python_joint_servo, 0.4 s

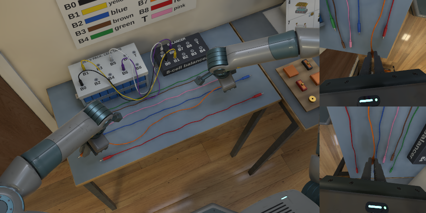R joints 121 31 -123 109 -81 85 -16, 590 -245 61, 9 -34 -94, 99 -7 12, 9. L joints 125 44 -125 116 -84 91 -10, 547 347 74, 4 37 -93, -95 -27 -15, 9. Torso joints 569. Base. Camera 120 213 1101, 42 -16 -89, -40 -92 -3
right.servo_j([2.118, 0.540, -2.142, 1.897, -1.414, 1.479, -0.278])
right.gripper.move(0.009)
left.servo_j([2.185, 0.771, -2.176, 2.021, -1.459, 1.580, -0.172])
left.gripper.move(0.009)
torso.move(0.569)
base.move(0.000, 0.000, 0.000)

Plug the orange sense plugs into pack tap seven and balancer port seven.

right.servo_j([2.139, 0.675, -2.046, 1.846, -1.433, 1.272, -0.077])
right.gripper.move(0.000)
left.servo_j([2.269, 0.731, -2.035, 1.903, -1.417, 1.441, 0.180])
left.gripper.move(0.000)
